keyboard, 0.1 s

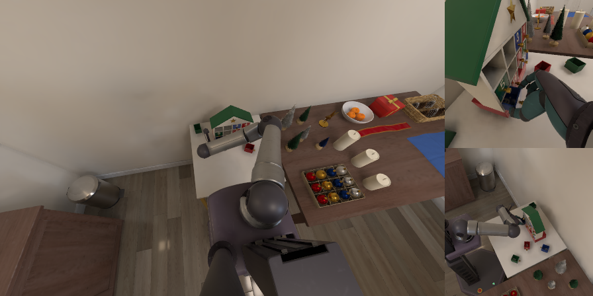R -13 839 535, -13 78 62, 98 1 19, 29, tips 15 15 124, 16 75 125, 6 45 63, -10 43 56, -22 41 51. Base. Camera 935, 0 87 50, 100 0 0

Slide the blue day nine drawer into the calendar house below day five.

> w1 x15
